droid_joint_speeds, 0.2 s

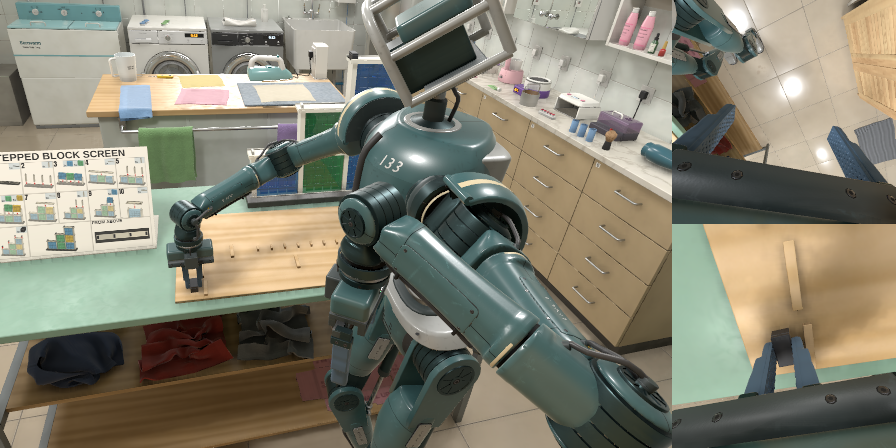R joints 45 43 -64 78 -120 77 118, 484 -290 29, 0 0 -100, -100 -6 0, 20. L joints 123 89 -94 144 -65 106 -156, 238 302 373, 0 -1 -100, 57 82 -1, 110. Torso joints 481. Base. Camera 408 738 855, -24 -81 -53, -97 24 7

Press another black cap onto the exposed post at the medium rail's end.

[0.00, 0.00, 0.00, 0.00, 0.00, 0.00, 0.00, 1.00, 0.00, 0.00, 0.00, 0.00, 0.00, 0.00, 0.00, 0.00, 0.000, 0.000, 0.000, 0.00]
